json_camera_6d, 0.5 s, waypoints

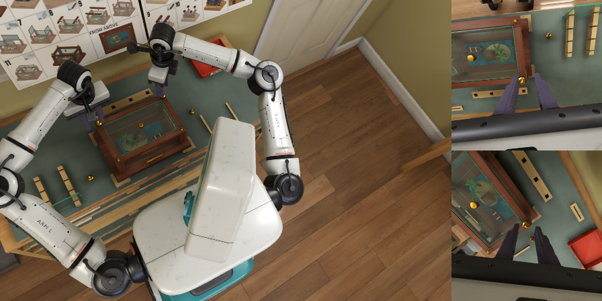R -212 -208 1154, -17 35 92, 23 -90 38, 34. L -409 -87 1074, -17 36 92, -81 48 -33, 34. Base. Camera 1237, 17 -35 -92
{"right": {"position": [-0.212, -0.208, 1.154], "rotation": [-0.959, -0.272, -0.073, 0.226, -0.897, 0.381], "gripper": 0.034}, "left": {"position": [-0.409, -0.087, 1.074], "rotation": [0.564, 0.799, -0.210, -0.809, 0.483, -0.334], "gripper": 0.034}, "base": [0.000, 0.000, 0.000]}

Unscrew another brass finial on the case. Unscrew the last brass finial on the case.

{"right": {"position": [-0.212, -0.208, 1.154], "rotation": [-0.959, -0.272, -0.073, 0.225, -0.896, 0.382], "gripper": 0.034}, "left": {"position": [-0.405, -0.106, 1.081], "rotation": [0.285, 0.912, -0.294, -0.944, 0.214, -0.250], "gripper": 0.034}, "base": [0.000, 0.000, 0.000]}
